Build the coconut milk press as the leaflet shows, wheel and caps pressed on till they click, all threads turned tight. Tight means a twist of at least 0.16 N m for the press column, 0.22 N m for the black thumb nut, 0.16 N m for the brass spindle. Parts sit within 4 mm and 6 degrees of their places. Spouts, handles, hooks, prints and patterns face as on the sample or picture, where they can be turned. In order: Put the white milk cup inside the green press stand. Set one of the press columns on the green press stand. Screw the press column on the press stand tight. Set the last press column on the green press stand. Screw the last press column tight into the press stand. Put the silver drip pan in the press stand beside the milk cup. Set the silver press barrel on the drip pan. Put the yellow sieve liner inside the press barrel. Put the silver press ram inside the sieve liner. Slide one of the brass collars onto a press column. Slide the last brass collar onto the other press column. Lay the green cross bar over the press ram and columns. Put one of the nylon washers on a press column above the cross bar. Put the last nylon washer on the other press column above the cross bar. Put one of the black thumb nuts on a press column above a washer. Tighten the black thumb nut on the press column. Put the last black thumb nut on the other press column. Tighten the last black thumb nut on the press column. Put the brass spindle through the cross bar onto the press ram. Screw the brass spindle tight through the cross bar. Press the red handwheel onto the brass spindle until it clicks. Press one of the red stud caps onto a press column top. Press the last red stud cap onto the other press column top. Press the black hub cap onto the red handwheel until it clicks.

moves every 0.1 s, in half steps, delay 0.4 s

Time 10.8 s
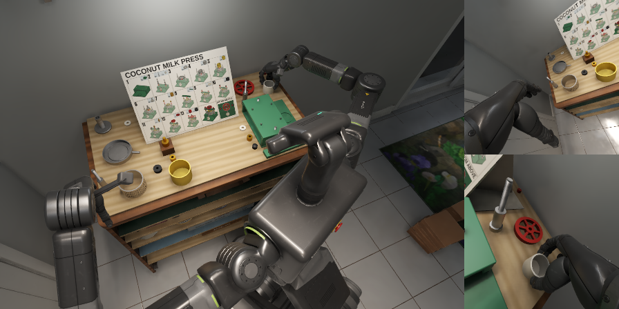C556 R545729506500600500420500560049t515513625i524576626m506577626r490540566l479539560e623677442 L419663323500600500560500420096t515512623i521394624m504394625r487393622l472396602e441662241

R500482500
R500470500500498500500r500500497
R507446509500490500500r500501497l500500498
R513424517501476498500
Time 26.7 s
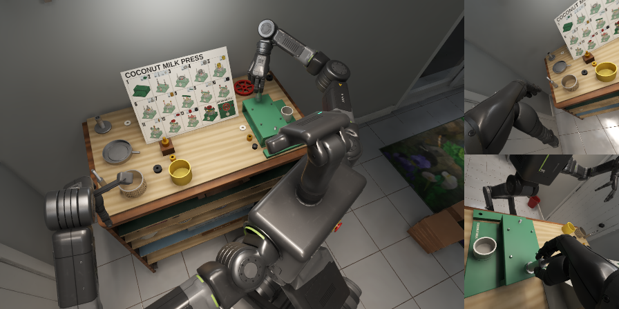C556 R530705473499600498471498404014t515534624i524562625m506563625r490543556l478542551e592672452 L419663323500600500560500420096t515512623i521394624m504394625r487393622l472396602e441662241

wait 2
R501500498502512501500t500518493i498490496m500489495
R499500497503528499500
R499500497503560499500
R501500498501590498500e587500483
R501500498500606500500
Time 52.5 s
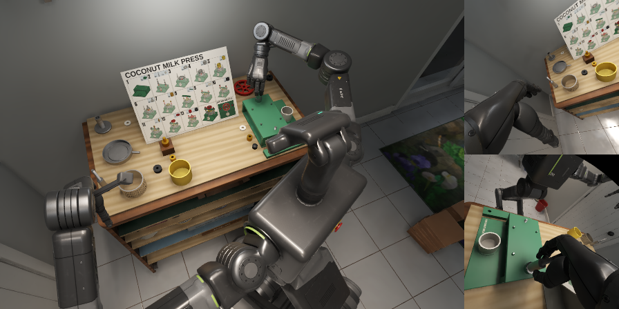C556 R530706472500600500482500402024t515527624i523566625m506566625r490540566l478540559e590661451 L419663323500600500560500420096t515512623i521394624m504394625r487393622l472396602e441662241

R503498499500594500500t502510498i499496499m500496498r500500499
R503498499499608502500t503518495i499494497m499493496r500500497l501500498e603512473
R503498499499610502500t503523492i499491496m499490495
R502498497501604503500t503521492r500500497l501501497
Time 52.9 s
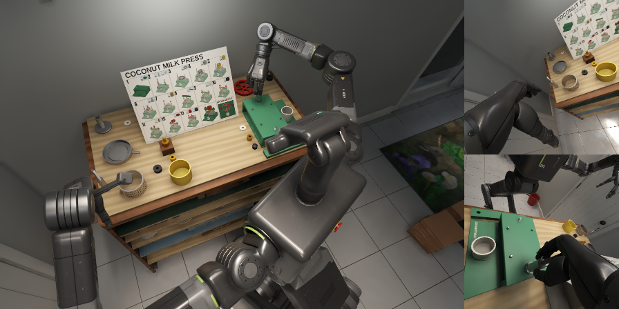C556 R530706472500600500464500407017t514530625i524562626m506562626r490540566l478540559e595661451 L419664323500600500560500420096t515512623i521394624m504394625r487393622l472396602e441662241

R502498497501600503500i498489497m500488495r500500497
R499496497499594502500t504520493l500500498
R499496497500588500500r500500497l500500498
R499498497500590500500e519500488
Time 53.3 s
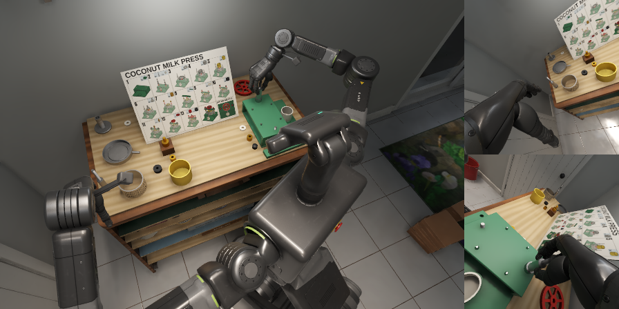C556 R530707472501600500406501465014t514533624i524562625m506562625r490540563l479540557e619664444 L419663323500600500560500420096t515512623i521394624m504394625r487393622l472396602e441662241

R499498497502590501500r500501497l500501498
R499498497500590500500
R499498497501596498500t505520493r500501498l500501498
R499498497501602498500e443462524
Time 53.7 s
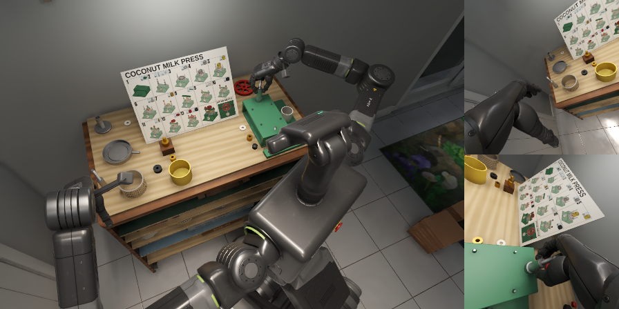C556 R530707472500600500406500533014t514533624i524561625m507562625r490540560l479540555e627666440 L419663323500600500560500420096t515512623i521394624m504394625r487393622l472396602e441662241

R498498499501604498500
R498498499500606500500i498489496r499501499l500500499e406452528
R498498499500610500500
R498498499499610497500
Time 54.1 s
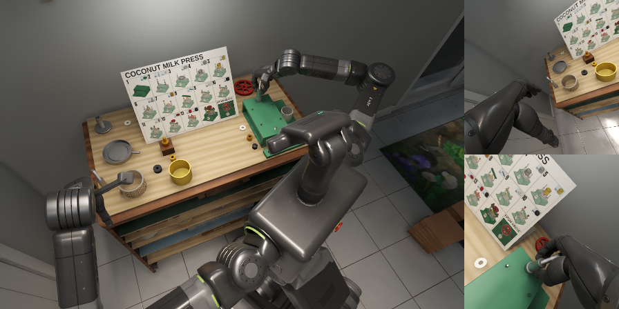C556 R530707472500600500441500581014t514533624i524561625m507562625r490541558l478541553e624664442 L419663323500600500560500420096t515512623i521394624m504394625r487393622l472396602e441662241

R498498499499610497500e395464512
R498498499499608497500e402454500
R500498500499598497500e415458493
R500498500499584497500e434474493
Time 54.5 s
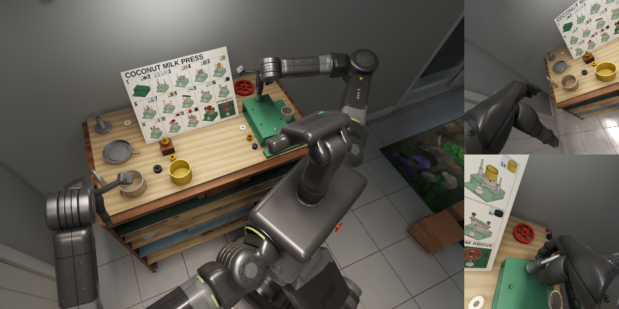C556 R530707472498600500515500599014t515533624i524561625m507561625r490542557l478542552e606655447 L419663323500600500560500420096t515512623i521394624m504394625r487393622l472396602e441662241

R500498500500552500500
R500498500500520500500
hold
hold
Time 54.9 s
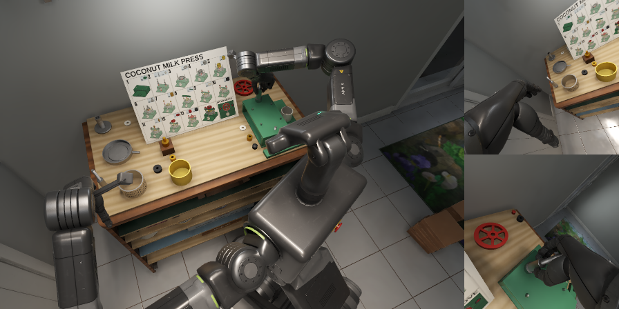C556 R530707472500600500585500553014t515533624i524561625m507561625r490542556l478541551e583646448 L419663323500600500560500420096t515512623i521394624m504394625r487393622l472396602e441662241

R500498500500496500500t503517495i498490497m499490496r500501499
R500498500500490500500t501507498i499496499m500496498
R501498498500476500500t500499500i500501500m500501500r500499500e515492498
R501498498500458500500t500499500i500501500r500499500
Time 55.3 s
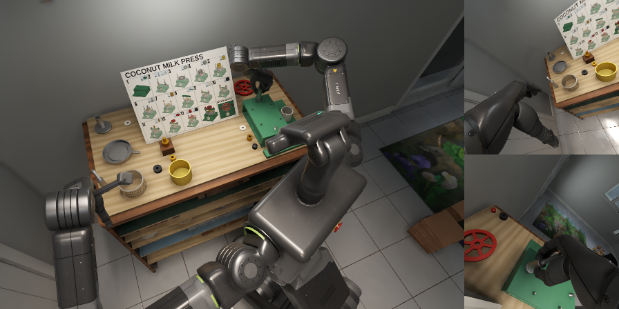C556 R530707472500600500592500539014t515533624i524561625m507561625r490542556l478541551e582646448 L419663323500600500560500420096t515512623i521394624m504394625r487393622l472396602e441662241

R502498501500430500500t499498500i500501500m500502500
R502498501500404500500t499498500i500501500m500502500e575502496
R503498499500394500500t499497500i500502500m500503500
R503498499500392500500
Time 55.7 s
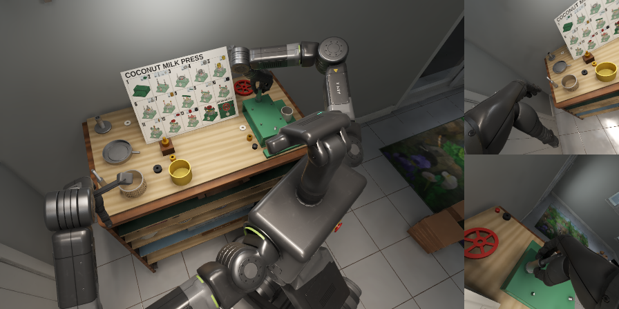C556 R530707472500600500586500551016t516532624i524563626m506562625r490542556l478542551e585645448 L419663323500600500560500420096t515512623i521394624m504394625r487393622l472396602e441662241

R503500499500392500500
R503500499500392500500r500500502l500500501
R503500499500394500500r500501504l501498503
R503500502500396500500r500499505l501498505
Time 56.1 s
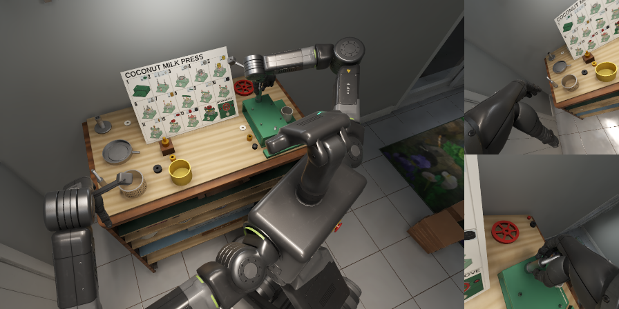C556 R530706472500600500533500594021t515529624i524565626m506565626r490541556l478542551e603648446 L419663322500600500560500420096t515512623i521394624m504394625r487393622l472396602e441662241

R502498501500402500500
R502500501499408502500r500500502l500500503
R501500503499410502500r500500502l500500503
R501500503500412500500r500500502l500500502
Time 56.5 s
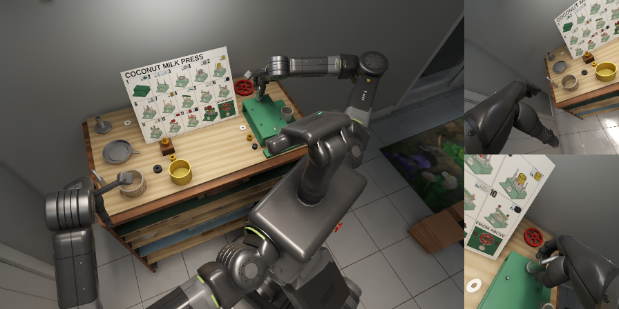C556 R530707471501600500455500590023t515528624i524566626m506566626r490542559l478540553e622660442 L419663322500600500560500420096t515512623i521394624m504394625r487393622l472396602e441662241

R501498503500412500500r500500502
R499498502500410500500r500500502l501500501
R499500502500406500500r500500502
R499500502500400500500
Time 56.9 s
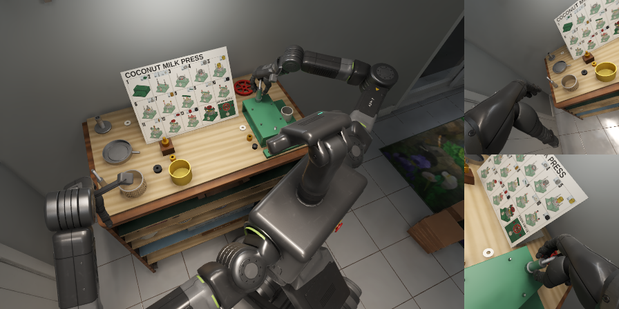C556 R530707472500600500412500548023t515528624i524566626m506566626r490541562l478540557e627665440 L419663322500600500560500420096t515512623i521394624m504394625r487393622l472396602e441662241

R497498501500394500500l500500501
R497498501500392500500r500499501
R498500499500392500500
R498500499500402500500
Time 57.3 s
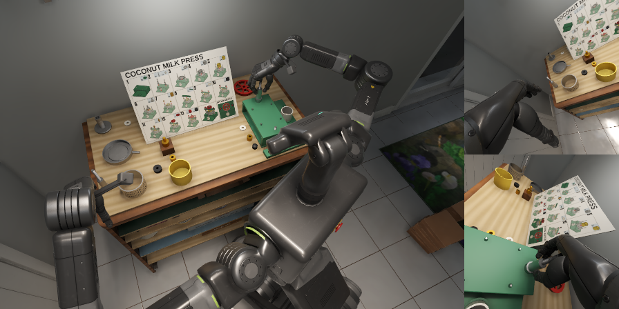C556 R531707472500600500403501474023t515528624i524566626m506566626r490541565l479539559e617663445 L419663322500600500560500420096t515512623i521394624m504394625r487393622l472396602e441662241

R498498499500414500500e417490511
R501498498501444498500
R503498499501476498500
hold
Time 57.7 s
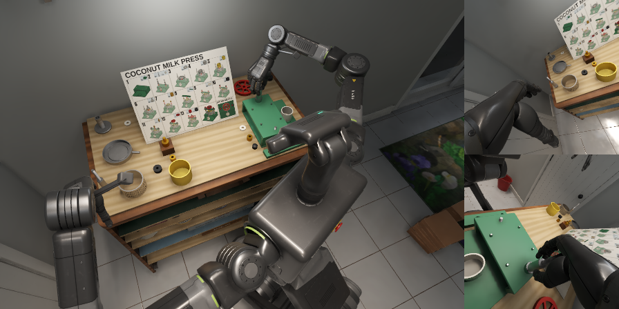C556 R530707472500600500443500418023t515528624i524566626m506566626r490540566l478539560e602662450 L419663323500600500560500420096t515512623i521394624m504394625r487393622l472396602e441662241

hold
hold
hold
R501498498502504501500t500504500i499494500m500495500
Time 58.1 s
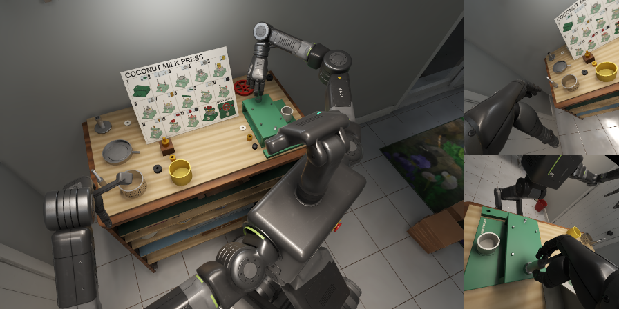C556 R530707472500600500482500402023t515528624i524566626m506566626r490540566l478539560e590660451 L419663323500600500560500420096t515512623i521394624m504394625r487393622l472396602e441662242

R501498498502512501500t500505500i499493500m500494500
R503498499500526500500i500493499
R502498501500542500500t500499500m500494500e538500495
R502498501500570500500t502508498i499495498m500496498r500500499l500500499
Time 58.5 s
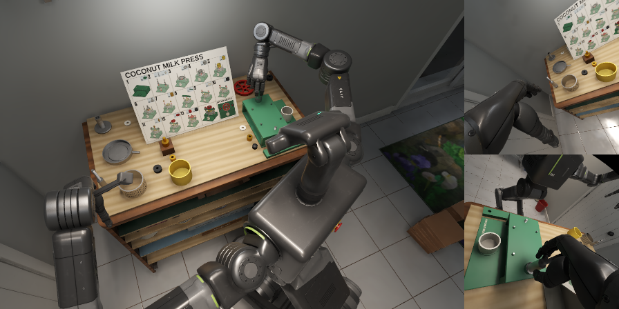C556 R530707472500600500482500402023t515528624i524566626m506566626r490540566l478539560e590660451 L419663323500600500560500420096t515512623i521394624m504394625r487393622l472396602e441662241

R503498499500596500500t503516495i498491497m499493496r500500497l501500497e594502479
R504498500502608501500t504523492i497489496m499490494
R503498499501608503500r500500497
R501498498501604503500i498488496m500489495r500500497l501500498
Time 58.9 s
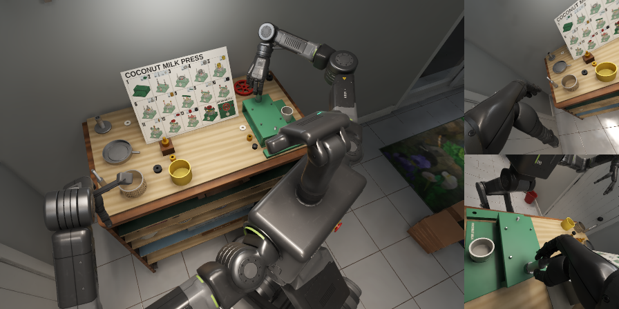C556 R530707472500600501451501413016t514530625i524560626m507561627r490540566l478539560e599661450 L419663323500600500560500420096t515512623i521394624m504394625r487393622l472396602e441662241

R501496498501598503500l501500498
R501496498501592503500r500500497l500500498
R501496498499588502500r500500497l500500498
R501496498500588500500
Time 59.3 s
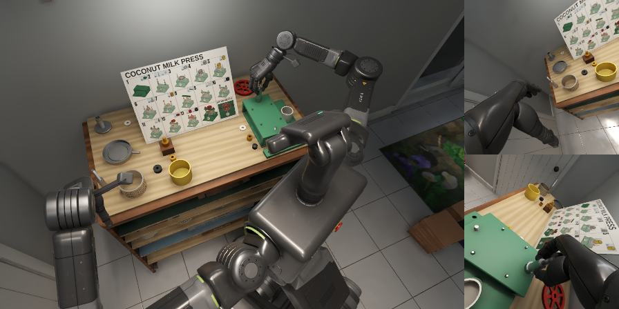C556 R530707472501600501406501465014t514532624i524560626m506561625r490540563l479539557e615663445 L419663323500600500560500420096t515512623i521394624m504394625r487393622l472396602e442662241

R501498498500588500500t505520493r500501498l500501498e506492494
R499496497502588501500
R499496497501592498500
R499498497500600500500t505520493r500501498l500501498
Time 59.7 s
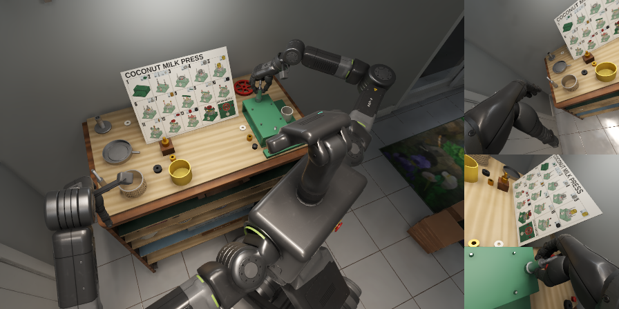C556 R530707472500600500405500531013t514532624i525560626m507561625r490540559l479539554e626666440 L419663323500600500560500420096t515512623i521394624m504394625r487393622l472396602e442662241

R499498497500604500500
R499496497501606498500e411452528
R499496497501610498500t505520493i497487496r499502499
R499496497501610498500e395456519
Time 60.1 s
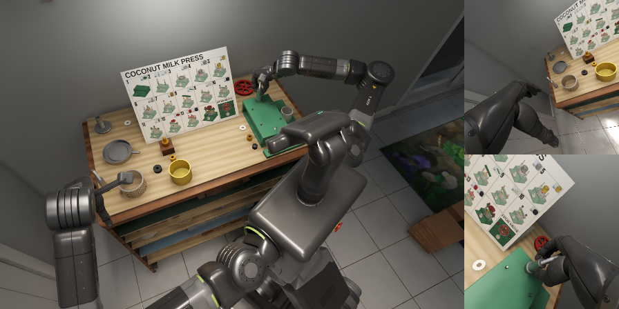C556 R530707472500600500446500584013t514532624i525560626m507561625r490541558l479540553e624663441 L419663323500600500560500420096t515512623i521394624m504394625r487393622l472396602e441662241

R500496500501610498500
R501498498499610497500e399466505
R499498497499600497500e416464496
R500496500500586500500e432468492
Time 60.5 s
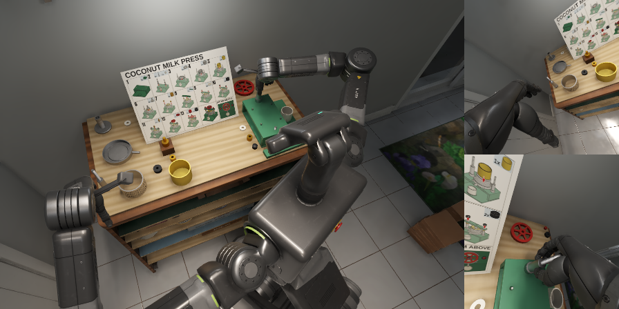C556 R530707472499600500521500598013t514532624i525560626m507561625r490542556l478541551e607655447 L419663323500600500560500420096t515512623i521394624m504394625r487393622l472396602e441662241

R500496500500558500500
R501496498500526500500
hold
Rt505514496i497490497m499492497l500501500
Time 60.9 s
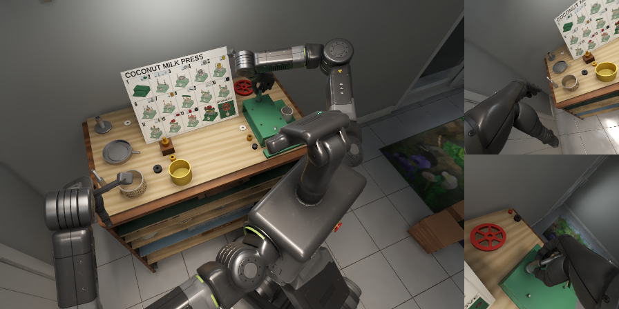C556 R530707472500600501583500555013t515532624i525560626m507561625r490543556l478541551e587648448 L419663323500600500560500420096t515512623i521394624m504394625r487393622l472396602e441662241

hold
Ri497490496
Rt502510497i498492497m500495497
R500498500500496500500t500503499i500498499m500499499
